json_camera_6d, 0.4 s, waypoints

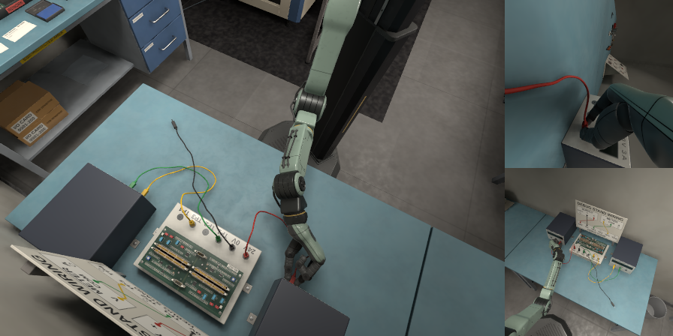R 115 306 711, -42 90 13, 88 44 -17, 1, tips 20 43 149, 21 71 152, 8 54 76, -14 52 67. Base. Camera 816, 4 -44 -90
{"arm": {"position": [0.115, 0.306, 0.711], "rotation": [0.210, -0.043, 0.977, 0.883, 0.437, -0.170], "gripper": 0.001, "thumb": [0.020, 0.043, 0.149], "index": [0.021, 0.071, 0.152], "middle": [0.008, 0.054, 0.076], "ring": [-0.014, 0.052, 0.067]}, "base": [0.000, 0.000, 0.000]}

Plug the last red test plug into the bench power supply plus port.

{"arm": {"position": [0.114, 0.307, 0.711], "rotation": [0.209, -0.043, 0.977, 0.883, 0.437, -0.170], "gripper": 0.009, "thumb": [0.021, 0.035, 0.148], "index": [0.021, 0.078, 0.150], "middle": [0.008, 0.052, 0.079], "ring": [-0.014, 0.051, 0.071]}, "base": [0.000, 0.000, 0.000]}
